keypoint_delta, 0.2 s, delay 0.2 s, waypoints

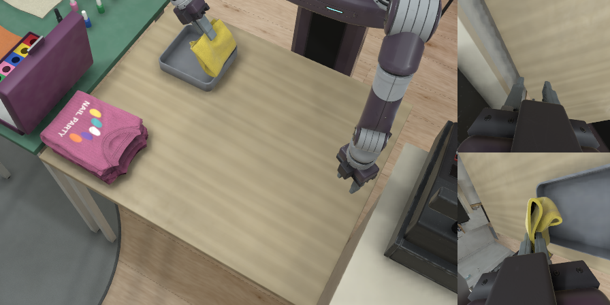R -61 1153 1035, 54 78 -32, -68 62 39, 10. L 307 1154 548, 0 100 0, -51 0 86, 41. Base. Camera 1300, 0 88 48, 100 0 0

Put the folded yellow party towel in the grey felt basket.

R493525500498501503504496499 L501500500500500500500500500 B500501500
